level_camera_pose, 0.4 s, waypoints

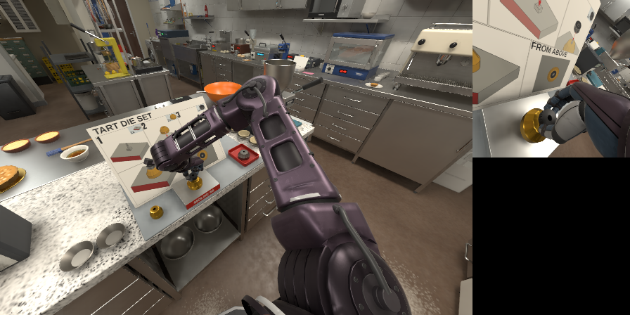R -161 441 408, 0 100 0, 28 0 96, 22, tips 13 22 104, 21 56 106, 5 58 105, -8 36 47, -18 35 43. Base. Head -43 41. Camera 531, 0 65 76, 100 0 0
R460610352500600500528500596022t500500500i500500500m500500500r500500500l500500500 B500500500 E500500

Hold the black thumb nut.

R460610352500600500541500591026t499497500i501503500m500503500r500500501l500499500
